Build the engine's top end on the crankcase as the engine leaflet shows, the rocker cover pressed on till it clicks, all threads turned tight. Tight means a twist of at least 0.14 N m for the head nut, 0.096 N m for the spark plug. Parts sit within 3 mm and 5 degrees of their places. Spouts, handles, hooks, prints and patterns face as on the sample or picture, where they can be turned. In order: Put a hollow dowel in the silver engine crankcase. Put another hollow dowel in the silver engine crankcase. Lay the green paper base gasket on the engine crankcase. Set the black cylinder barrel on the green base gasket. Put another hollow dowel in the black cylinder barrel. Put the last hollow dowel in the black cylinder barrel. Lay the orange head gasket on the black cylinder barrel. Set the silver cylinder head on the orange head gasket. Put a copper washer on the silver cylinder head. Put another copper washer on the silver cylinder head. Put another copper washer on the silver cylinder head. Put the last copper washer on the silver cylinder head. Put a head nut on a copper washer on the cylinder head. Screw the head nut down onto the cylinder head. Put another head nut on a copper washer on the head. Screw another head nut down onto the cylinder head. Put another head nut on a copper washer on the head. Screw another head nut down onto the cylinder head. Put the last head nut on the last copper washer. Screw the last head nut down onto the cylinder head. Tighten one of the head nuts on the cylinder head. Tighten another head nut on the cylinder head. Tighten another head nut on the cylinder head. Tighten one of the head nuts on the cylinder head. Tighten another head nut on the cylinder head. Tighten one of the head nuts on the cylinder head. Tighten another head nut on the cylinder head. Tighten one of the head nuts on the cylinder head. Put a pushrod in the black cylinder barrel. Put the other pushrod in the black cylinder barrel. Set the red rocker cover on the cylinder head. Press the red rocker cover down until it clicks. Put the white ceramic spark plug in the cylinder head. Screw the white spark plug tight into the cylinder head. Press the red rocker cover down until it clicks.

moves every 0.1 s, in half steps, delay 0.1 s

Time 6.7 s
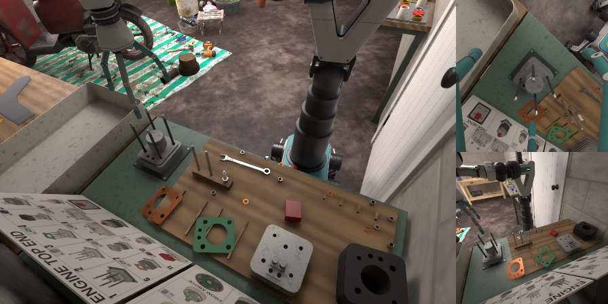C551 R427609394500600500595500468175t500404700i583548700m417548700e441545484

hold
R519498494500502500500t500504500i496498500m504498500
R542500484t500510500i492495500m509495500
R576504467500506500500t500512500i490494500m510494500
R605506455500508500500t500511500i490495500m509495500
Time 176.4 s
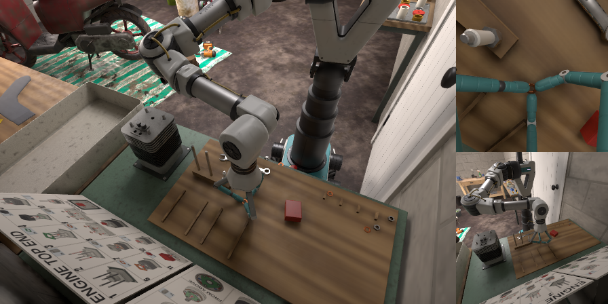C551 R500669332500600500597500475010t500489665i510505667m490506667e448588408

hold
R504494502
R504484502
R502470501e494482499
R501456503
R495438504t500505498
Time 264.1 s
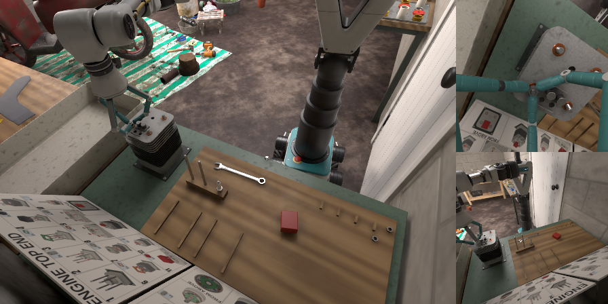C551 R420628375500600500592500460014t500488666i512507667m488507667e441567464

R503496499499376502500t500501501i498499500m502498500
R504498500500408500500t500503502i496498501m504497500
R504498500500450500500t500503501
R502498501500516500500t500500501i500500501m501500499
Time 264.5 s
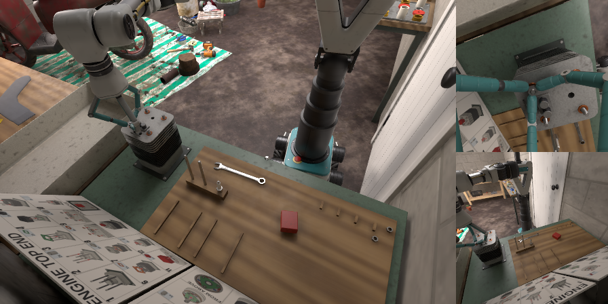C551 R420628375500600500596500526013t500489667i511506667m488506668e441567464

R501498503500574500500t500504497i495497496m506497496
R503498504500614500500t500508494i490494493m511494493
R503498504500630500500t500510493i487493491m513492492e500496504
R503496504500632500500i487494492m513492492
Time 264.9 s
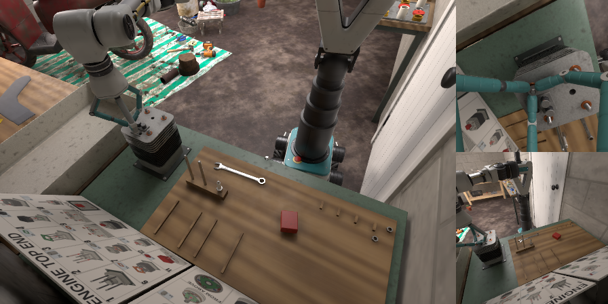C551 R420628375500600500600500502009t500491666i510505667m490506667e441567464

R503494504500622500500t500507496i490495495m510494495
R503494504500592500500t500502499i497498499m503498499
R504494502500550500500t500499500i501500500m499500500
R504496502500484500500t500498500m499501500
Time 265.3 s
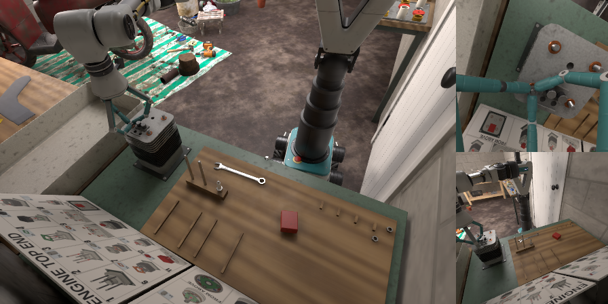C551 R420629375500600500579500439009t500491666i510505667m490506667e441566464

R502496501500426500500t500498500i501501500m499501500
R503496499499386502500t500498500i502501500m498501500
R503496499499372502500t500498500m498501499
R503498499500370500500m499500499
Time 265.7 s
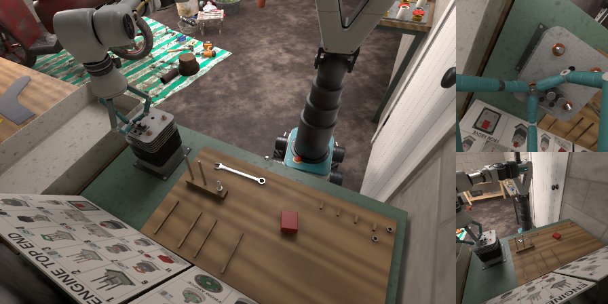C551 R420628375500600500592500460014t500488666i512506667m488507667e441567464

R503498499500378500500t500499500
R503498499500412500500t500498501m500500501
R504498500500450500500i500501500
R504496502
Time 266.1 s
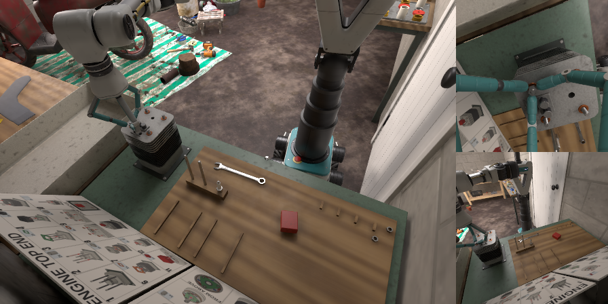C551 R420628375500600500597500526016t500487666i513507667m487508667e441567464

hold
hold
hold
R502496501500496500500t500504500i496498500m504497500
R502498501500500500500
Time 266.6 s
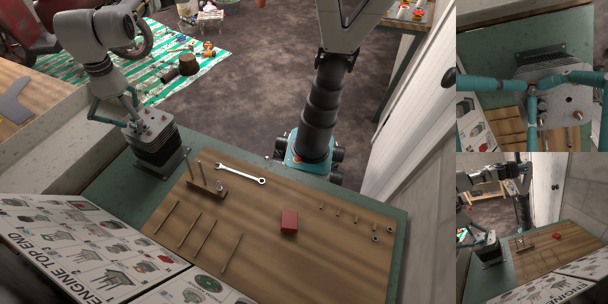C551 R420628375500600500594499534018t500485667i513507667m487508667e441567464

R502498501500536500500t500504500m504498500e500496500
R503498504499580502500t500499500i499499500m502499499
R503496504499614502500t500504497i494496496m507496495
R503498504500628500500t500509494i488494492m512492492
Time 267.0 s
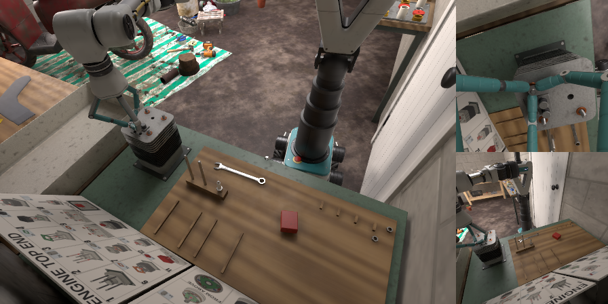C551 R420628375500600500598500519012t500489667i511506668m489507668e441567464

R503496504500630500500t500511493i485493491m515491490
R503496504500624500500t500507496i489495494m511494494
R503496504500592500500t500501499i497498498m503498498
R503496504500550500500t500498501i501500500m499500500
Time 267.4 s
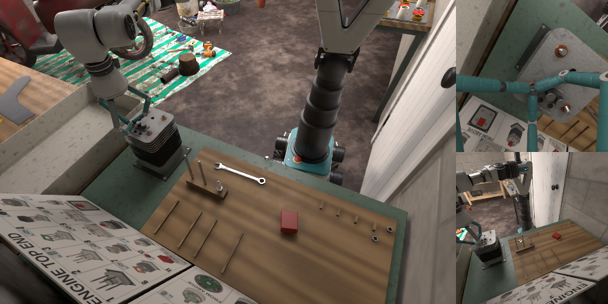C551 R420629375500600500587500451008t500491665i510505666m491506667e441567464

R502496501500484500500t500497501i502501500m498501500
R502496501500426500500t500497501i502501500m498501500
R503496499500388500500t500497500e500498496
R503496499498372499500
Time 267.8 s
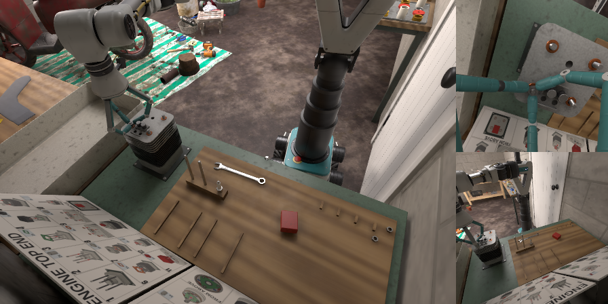C551 R420628375500600500584500445014t500488666i512506667m488508667e441567464

R503496499498370499500
R503498499500376500500t500501502i498499501m502498501
R503498499500408500500t500503502i496498501m504497501
R504498500500450500500i496498500m499500500
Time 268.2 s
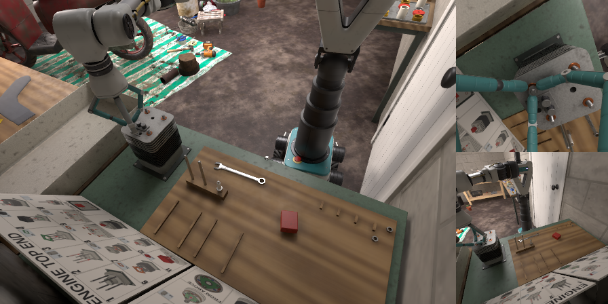C551 R420628375501600500599499513015t500486666i512506667m488508667e441567464

R504496502500516500500t500501500i499500499m501499499
R503496504499574502500t500504498i495498497m505497497
R503496504499612502500t500507496i491496495m511494495e499496502
R503496504500628500500t500507496
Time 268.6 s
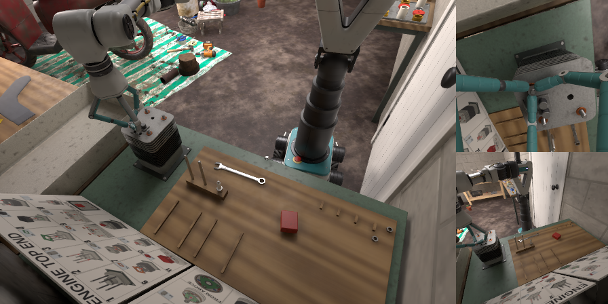C551 R420628375501600500598499519010t500489667i510505667m489506667e441567464

R503496504500632500500t500507495i490495494m511494494
R503496504500624500500t500506496i492496495m509495495
R503496504500592500500t500502499i497498498m503498498
R503496504500550500500t500499501i499500500m499500500
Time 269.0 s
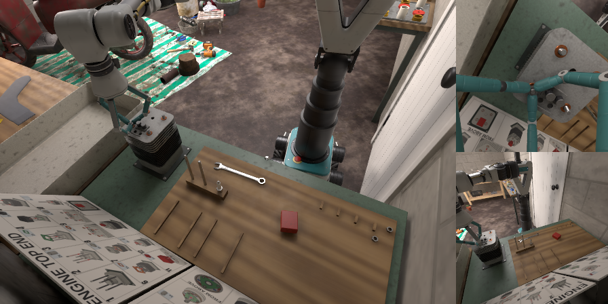C551 R420628375500600500587500450008t500491666i509505667m490506667e441567465

R502496501500484500500t500498501i500501500
R502496501500426500500t500498500i501501500m499501500
R501498498500388500500t500497499i502501499m499501499
R503498499500372500500m498501499
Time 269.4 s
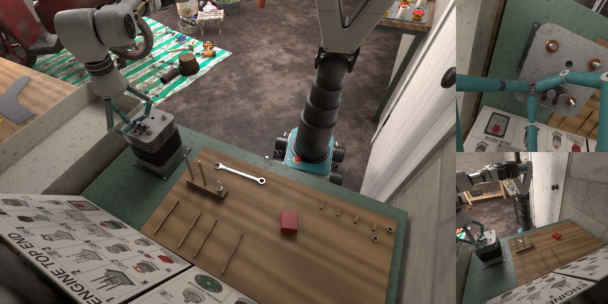C551 R420628375500600500584500445012t500489667i511506668m488507668e441567465

R503496499500368500500t500498500i502500499m498501500e500496500
R503496499500376500500t500502501i500501500m502498500
R503496499500408500500t500504501m504498500
R504498500500450500500i500501501m504498500
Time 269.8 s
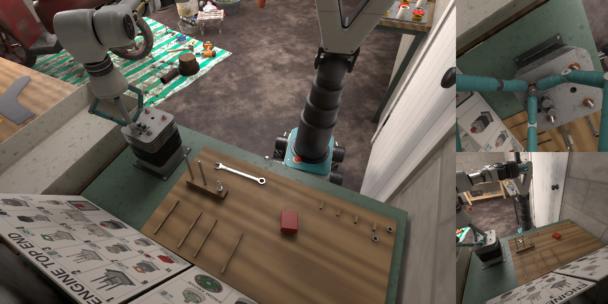C551 R420628375500600500599500513016t500487667i513507667m487508667e441567464

R504498502500516500500t500500499i499499499m501499499
R503498504500574500500t500503497i494496497m505497496
R502498505500614500500t500505496i492495495m507496495
R503496504500630500500t500504497i494497497
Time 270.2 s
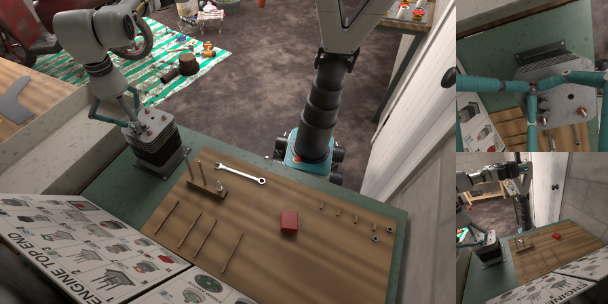C551 R420628375500600500598499519012t500489666i512507666m489506667e441567464

R503496504500630500500t500505497i493496496m508496496
R504496505500622500500t500504498i494497497m506497497
R504496505500592500500t500501500i498499499m502499499
R503494504500550500500t500499500i501500500m499500500
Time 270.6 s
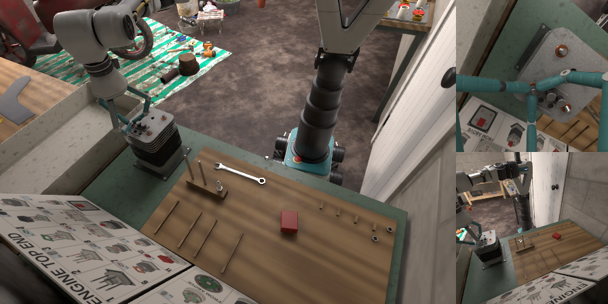C551 R420629375501600500587500451010t500491665i511506666m489505666e441567464

R504494502499484502500t500498500i501501500m499501500e499494497
R503496499499426502500t500498500i502501500m499501500
R503496499499388502500
R503498499500372500500
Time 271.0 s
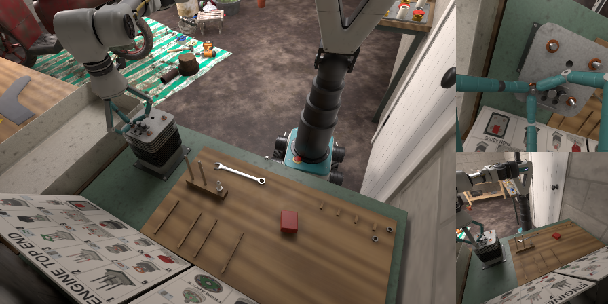C551 R420628375500600500584500445014t500489666i512507666m488506667e441567464

R503498499500368500500t500499500i499500500
R503498499500376500500t500498501i499500501
R504498500500412500500t500497502i500500501m499501501
hold
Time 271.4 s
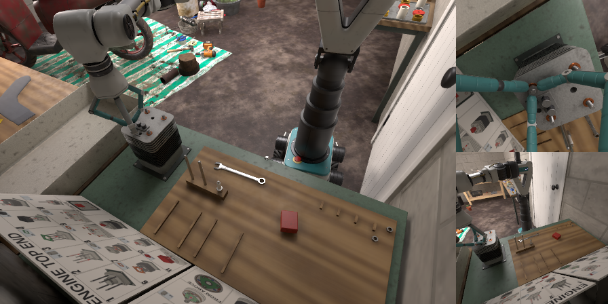C551 R420628375500600500599500513015t500487666i513507666m487507667e441567464

R504496502500480500500
hold
hold
hold
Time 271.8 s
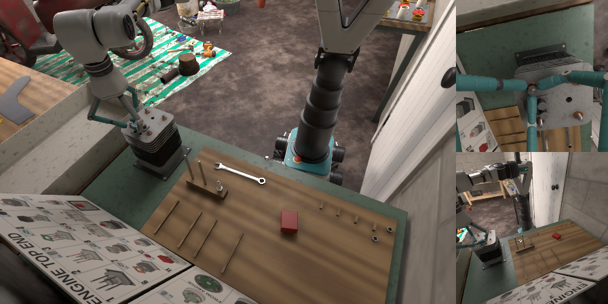C551 R420628375500600500594499534017t500485668i513507667m487508667e441567464

hold
R502496501499498502500t500505500i496498500m504498500
R502498501499500502500
R502498501500536500500t500505500i496498500m504498500
R503498504500580500500t500502498i497499498m503498498
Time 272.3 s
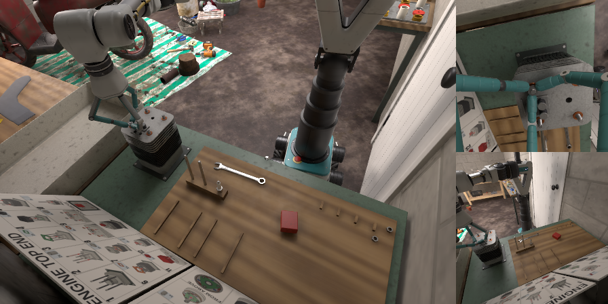C551 R420628375500600500594500534012t500489668i511506668m489507668e441567464

R503498504500614500500t500507495i492495495m509495494e499496497
R503496504500628500500t500511492i487492491m514492491
R504494502500630500500t500511494i485493492m514492492
R505494503500624500500t500507496i489496494m510493494
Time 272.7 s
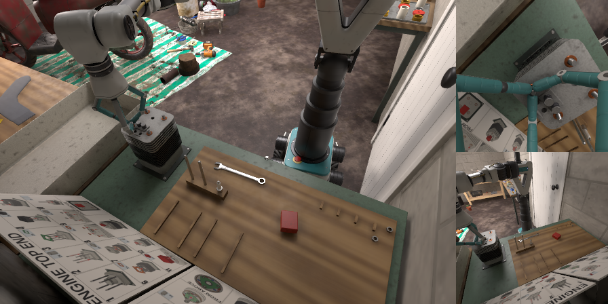C551 R420629375500600500597500475004t500493665i509502666m492506666e441567464

R505494503500592500500t500502499i496500498m503497498
R506494501500550500500t500498501i501503500m500499500
R505496498500484500500t500497501i501504500m499500500
R505496498500426500500t500497500i501504499m499500499
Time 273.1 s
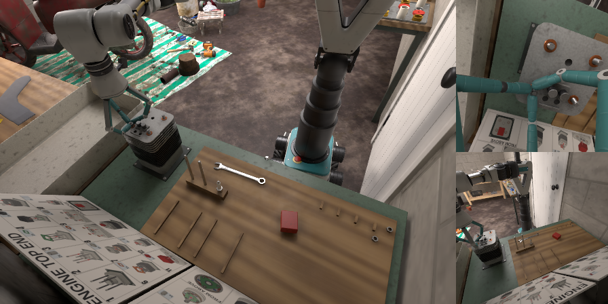C551 R420629375500600500575500434008t500492665i511501667m490506667e441567465

R504496497500388500500t500497500i501503499m499501499
R503496499499372502500t500497500i501503499m499502499
R503496499499368502500t500498500m499502499
R503496499499376502500t500500502i498501501m499501501e499496497
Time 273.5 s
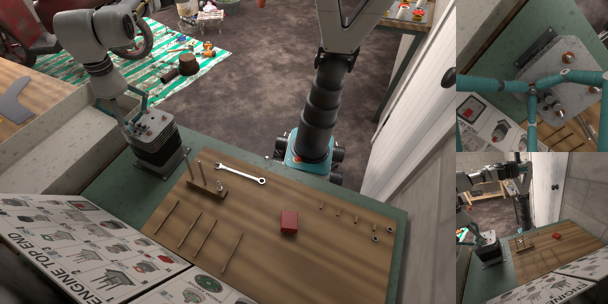C551 R420628375501600500599499486014t500488666i512505666m488507666e441567464

R503496499500408500500t500503502i496499501
R503496499500452500500m499500501
R504498502500516500500t500501499i498499499m502498499
R503498504500574500500t500504496i493496495m507495496
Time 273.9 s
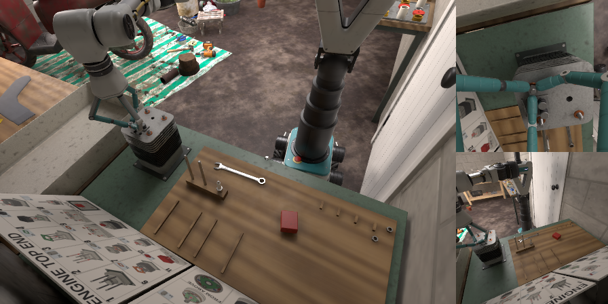C551 R420628375500600500595500533013t500490668i511507668m487508667e441566464

R503498504500612500500t500508494i488493492m512493493
R503496504500628500500t500510493i486492491m513493492
R503496504500632500500t500507496i489494494m509494495
R503496504500624500500t500505497i491495495m508495496
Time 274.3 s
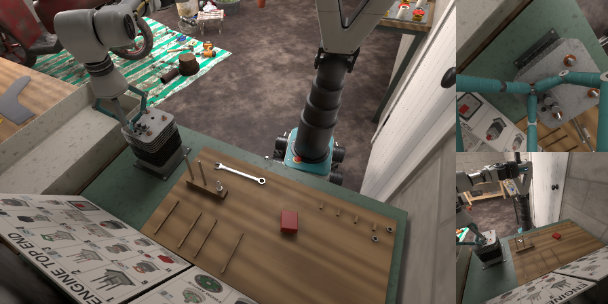C551 R420628375500600500597500475008t500493663i510505666m490506666e441567464

R504498502500592500500t500500501i497498498m503498498
R502498501500550500500t500497502i500500499m499500500
R502498501500484500500t500496502i501501500m499501500
R502498501500426500500t500496502i501501500m498501500e499496493
